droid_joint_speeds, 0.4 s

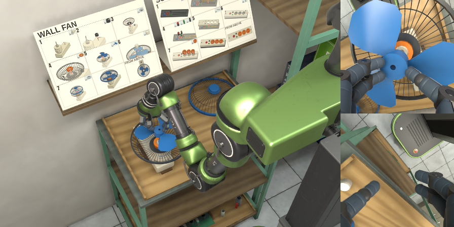R joints -4 -42 143 -12 -67 -139, 263 -200 997, 1 22 -98, -85 52 11, 52, tips 0 -35 146, 12 34 147, -12 34 147. L joints 5 12 118 -24 -112 -139, 490 279 1101, -12 -18 -98, 49 84 -22, 29, tips 0 20 146, 12 -27 146, -12 -25 147. Torso joints 758. Base. Camera -407 675 2354, 57 -29 -77, -47 -88 -1

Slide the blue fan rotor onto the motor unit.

[0.00, 0.00, 0.00, 0.00, 0.00, 0.00, 0.59, 0.000, 0.000, 0.000, 0.000, 0.000, 0.000, 0.000, 0.000, 0.000, 0.00, -0.04, -0.03, 0.01, 0.06, 0.03, 0.90, 0.000, 0.000, 0.000, 0.000, 0.000, 0.000, 0.000, 0.000, 0.000, 0.000, 0.000, 0.000, 0.000]
